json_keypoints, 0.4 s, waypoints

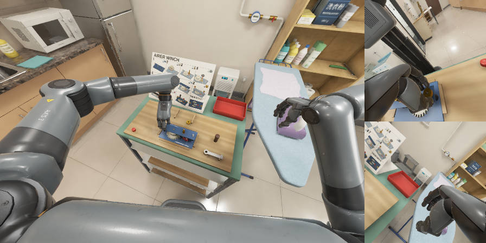R 461 -367 232, 0 1 -100, 99 -17 0, 38, tips 17 19 124, 26 74 125, 6 74 125, -13 40 67. L 514 138 80, 1 1 -100, 100 7 1, 26, tips 17 -25 123, 25 -67 125, 6 -68 124, -14 -42 57. Camera 125 5 615, 61 5 -79, 8 -100 0
{"right": {"points": [460.7, -368.3, 352.1, 432.6, -362.1, 232.1, 489.8, -372.0, 232.2], "thumb": [17.2, 19.4, 123.7], "index": [26.0, 74.1, 125.1], "middle": [5.6, 73.9, 124.8], "ring": [-13.1, 40.3, 66.8]}, "left": {"points": [512.3, 137.0, 200.2, 536.5, 139.7, 80.5, 490.6, 136.6, 80.0], "thumb": [17.1, -25.3, 123.4], "index": [25.4, -67.4, 124.9], "middle": [5.6, -68.3, 123.8], "ring": [-13.5, -42.5, 56.5]}}

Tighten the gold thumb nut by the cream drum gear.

{"right": {"points": [460.7, -367.3, 352.7, 432.6, -361.2, 232.6, 490.0, -371.1, 232.7], "thumb": [17.2, 19.3, 123.7], "index": [25.8, 74.2, 125.1], "ring": [-13.2, 40.6, 66.8]}, "left": {"points": [512.4, 138.5, 200.5, 527.4, 159.1, 80.7, 499.1, 119.3, 80.3], "thumb": [17.1, -24.2, 123.4], "index": [25.3, -69.9, 124.8], "middle": [5.6, -69.3, 124.8], "ring": [-13.4, -40.8, 63.8]}}
